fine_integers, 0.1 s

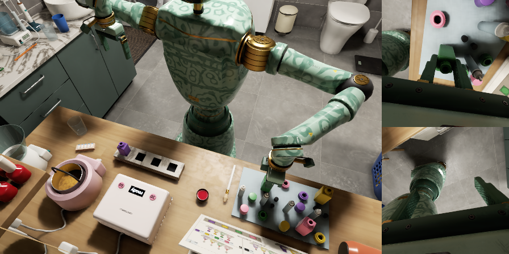R 289 -281 284, 0 0 -100, 0 -100 0, 110. L 384 456 74, 0 1 -100, 97 24 0, 32. Base. Camera 792 431 805, -50 -36 -79, -54 84 -4
28859,-28118,28423,31415,3,-21,11000,38432,45566,7371,-19301,-24701,-148,3190,0,0,0

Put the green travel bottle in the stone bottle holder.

28887,-28138,28413,31414,4,-15,11000,38370,45550,8326,-19308,-24711,-167,2203,25,-16,-2
